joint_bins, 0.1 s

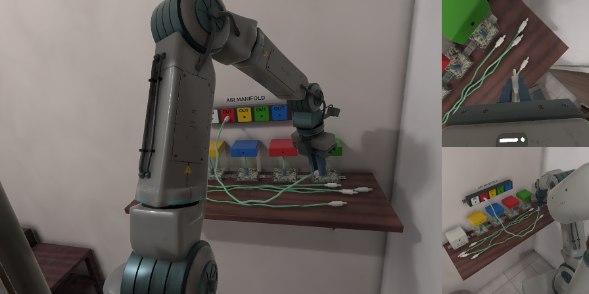R joints -18 20 -27 108 8 41 10, 570 -56 121, 23 -9 -97, -38 -93 0, 13. Torso joints 452. Camera -108 -260 459, 73 59 -33, 59 -80 -12

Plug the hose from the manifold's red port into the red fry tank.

128 125 133 129 128 127 118 0 128
